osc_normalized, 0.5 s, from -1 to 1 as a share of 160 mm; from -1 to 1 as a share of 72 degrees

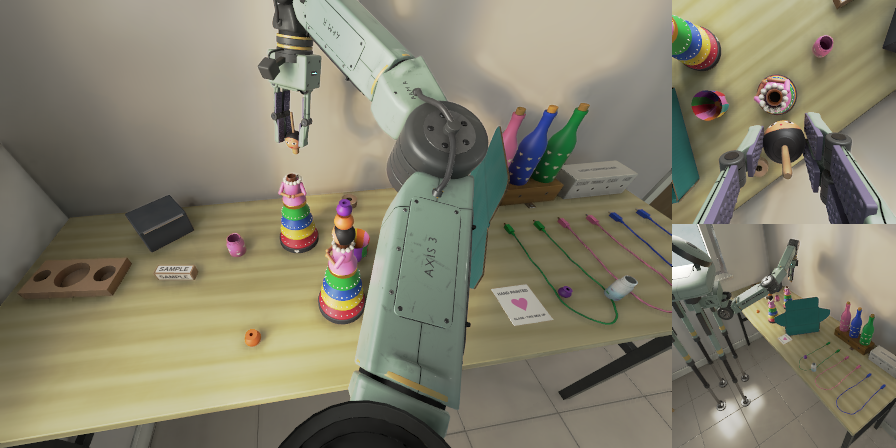R 745 239 277, -16 7 -99, 27 96 3, 37. Base. Camera 236 20 547, 70 17 -69, 24 -97 0

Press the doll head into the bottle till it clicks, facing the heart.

[-0.050, 0.004, -0.102, -0.001, 0.006, 0.220, 0.56, 0.000, 0.000, 0.000]
